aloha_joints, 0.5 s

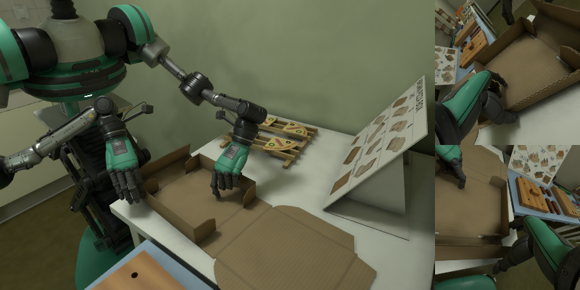R joints 31 29 -56 129 4 -109 85, 381 -65 850, -2 11 -99, 90 -43 -6, 96, tips 15 -12 123, 21 98 126, 4 106 125, -13 107 121, -28 104 102. L joints 51 18 -33 65 66 -86 -69, 557 114 819, 0 7 -100, 0 100 7, 44, tips 13 -7 123, 15 -88 124, 6 -44 74, -10 -40 66, -21 -39 59. Torso joints 259. Base. Camera 968 -350 1317, -60 62 -50, 74 67 -4
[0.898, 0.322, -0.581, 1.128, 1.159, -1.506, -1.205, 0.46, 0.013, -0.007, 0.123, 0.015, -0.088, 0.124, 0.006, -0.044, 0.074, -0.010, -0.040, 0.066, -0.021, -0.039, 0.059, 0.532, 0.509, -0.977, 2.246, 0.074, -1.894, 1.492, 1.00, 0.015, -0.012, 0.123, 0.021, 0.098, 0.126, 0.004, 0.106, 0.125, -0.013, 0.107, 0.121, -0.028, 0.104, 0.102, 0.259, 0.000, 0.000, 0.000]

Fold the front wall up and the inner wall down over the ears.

[0.902, 0.312, -0.607, 1.103, 1.126, -1.498, -1.200, 0.30, 0.015, -0.016, 0.122, 0.015, -0.087, 0.125, 0.006, -0.044, 0.074, -0.010, -0.040, 0.065, -0.021, -0.039, 0.059, 0.517, 0.509, -1.041, 2.240, -0.067, -1.868, 1.493, 1.00, 0.015, -0.011, 0.123, 0.021, 0.094, 0.127, 0.004, 0.106, 0.125, -0.013, 0.106, 0.121, -0.028, 0.104, 0.102, 0.259, 0.000, 0.000, 0.000]
